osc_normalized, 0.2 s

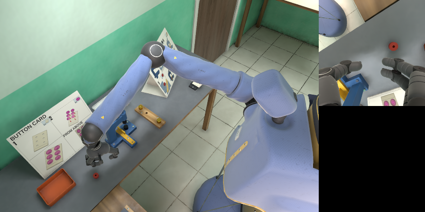R 796 155 80, -1 -7 -100, 85 53 -5, 47, tips 0 -36 159, 15 34 160, -15 34 161. Camera 335 616 1238, 19 -60 -78, -96 -26 -3

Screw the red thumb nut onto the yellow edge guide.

[0.122, 0.249, 0.016, 0.008, -0.039, -0.212, 0.39, 0.000, 0.000, 0.000, 0.000, 0.000, 0.000, 0.000, 0.000, 0.000]
